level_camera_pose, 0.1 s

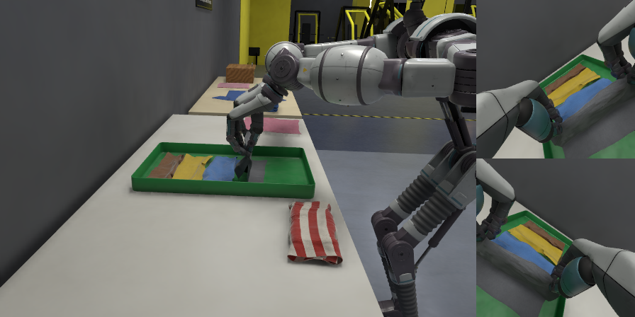R 42 348 1337, 1 100 0, -100 1 3, 0, tips 22 48 154, 29 66 155, 6 61 155. L 27 347 1138, 0 100 0, 99 0 -11, 0, tips 22 -46 153, 30 -64 155, 6 -61 154. Base. Camera 465, 1 32 95, 100 -2 0
R511587584501600500400501503000t500500500i500500500m500500500 L507587535500600500599500489000t500500500i500500500m500500500 B500500500

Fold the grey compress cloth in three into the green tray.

R508590584500600500400500503000t501522492i500486494m500494497 L504589535499600500599501489000t502482494i499514494m500505497
